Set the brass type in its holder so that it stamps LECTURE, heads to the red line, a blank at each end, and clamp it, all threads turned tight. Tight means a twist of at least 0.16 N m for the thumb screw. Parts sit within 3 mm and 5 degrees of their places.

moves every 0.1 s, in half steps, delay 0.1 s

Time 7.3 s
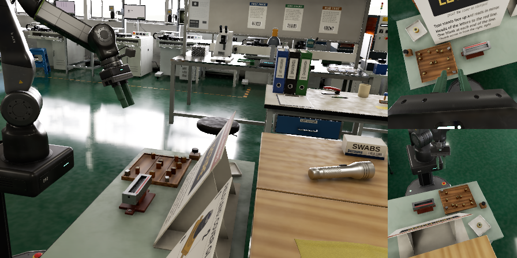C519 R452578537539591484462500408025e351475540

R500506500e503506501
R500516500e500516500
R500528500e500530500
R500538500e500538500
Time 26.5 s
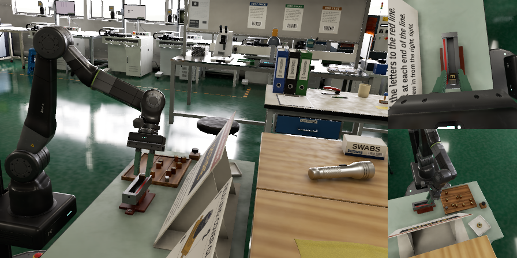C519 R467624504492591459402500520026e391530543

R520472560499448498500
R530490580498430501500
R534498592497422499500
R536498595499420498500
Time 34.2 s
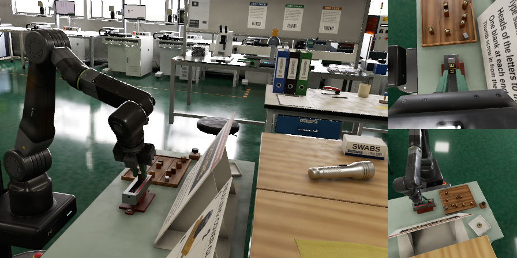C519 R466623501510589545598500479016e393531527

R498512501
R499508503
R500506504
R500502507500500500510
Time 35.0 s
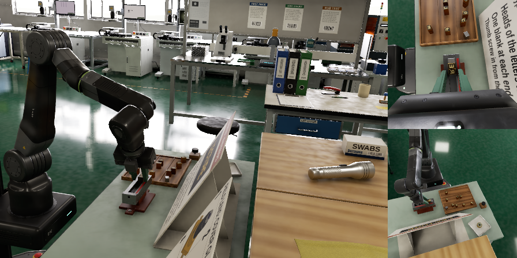C519 R466625502510589545598500479026e394532526

hold
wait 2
R498488501
R500478504500502500500
R509468518500518500500
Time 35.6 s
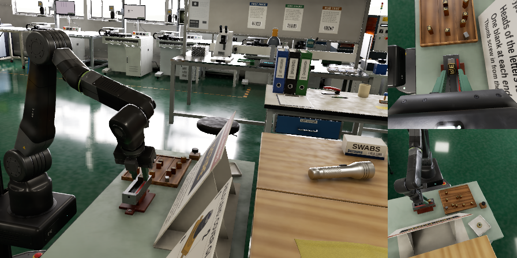C519 R467624502510589545598500479026e394532526

R518464534500540500500
R529474552500562500500
R538490563500578500500
R540498567499584498500
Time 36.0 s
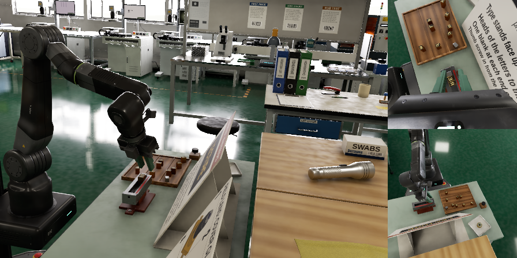C519 R472619510524589539585500447026e387529532

R539498565501584497500
R537498562501580497500
R534498557500578500500
R532500553500574500500
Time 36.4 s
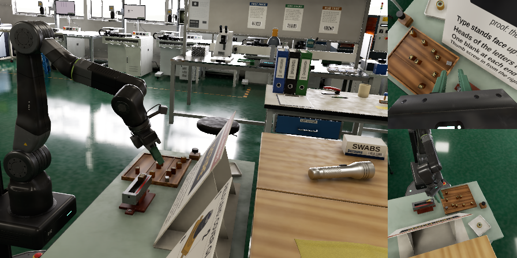C519 R480619524542589518540500408026e376527540

R528500551502570499500
R527500549501568497500
R525498550501566497500
R527500552502570499500
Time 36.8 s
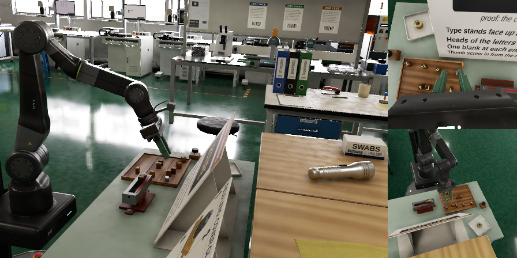C519 R486619535546589495490499401026e376527544

R526500554502576499500
R529502560500582500500
R528504562500584500500
R525518557501578497500
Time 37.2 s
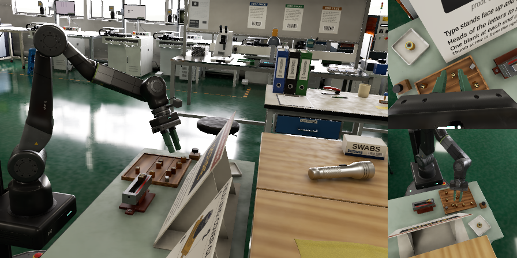C519 R492619547536589471438499422026e386529550

R518544545501562497500
R510556529500540500500
R503548512500518500500
R498530501
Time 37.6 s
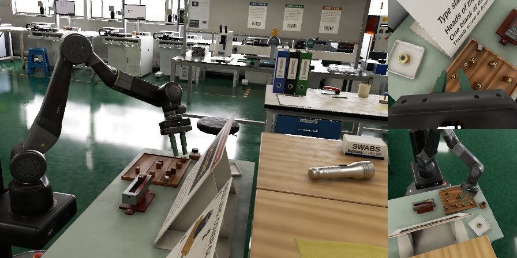C519 R496628556522588458413499452026e402535560

R496512498502500499500
hold
hold
hold
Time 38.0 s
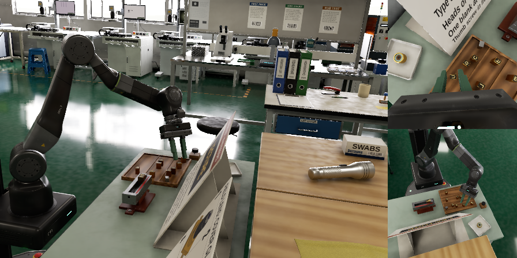C519 R496631556522588459412500452026e404536561

hold
R498498497
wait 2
R499498498
hold
R499500498
R497510499
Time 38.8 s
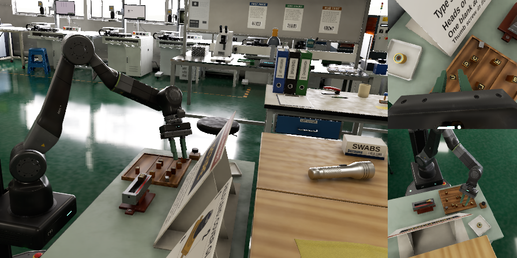C519 R496630555522588459412500452026e404536561

R497522499502498499500
R497526499
R497522499500498500500
R497514499
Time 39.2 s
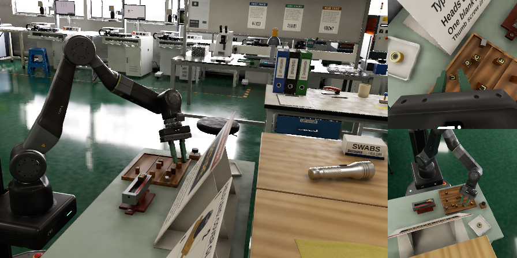C519 R496634555523588460413501451026e405536561

hold
hold
R499498498500500500486
hold
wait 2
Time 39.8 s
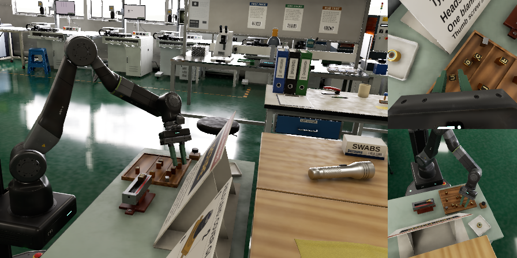C519 R496636555523588459413500451026e406537562

R498498501
hold
hold
R499498498500500500496
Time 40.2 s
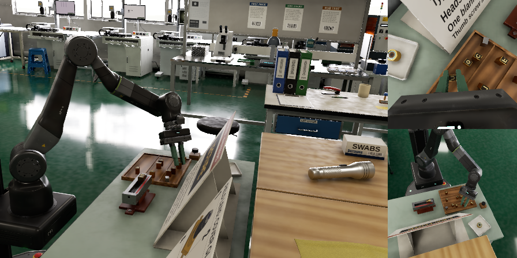C519 R496636555523588459413500451016e406537562

hold
hold
hold
R497498499
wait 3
R499484498
R498464497
R496436493502502499500
R490418483500506500500
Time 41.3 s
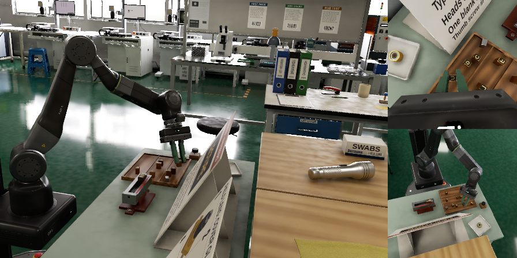C519 R496633555523588459413500451016e405536561

R475426454500516500500
R459450424500526500500
R450474402500534500500
R446490395500536500500
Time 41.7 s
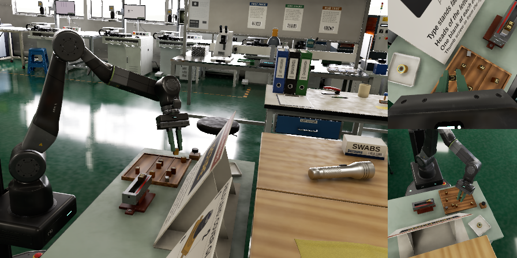C519 R491619546519589458408500461016e397532556

R445500393498538501500
R444500396498538501500
R444500396500538500500
R444498396500536500500
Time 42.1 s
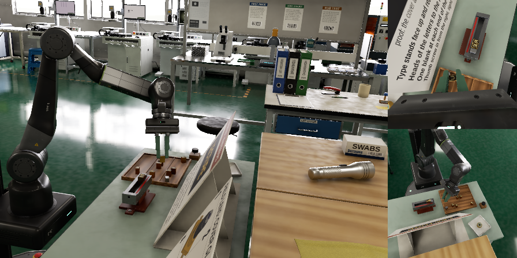C519 R480618524506589454401500487016e392530549

R445500398498536501500
R450500406498534501500
R462500429498526501500
R475498454500516500500
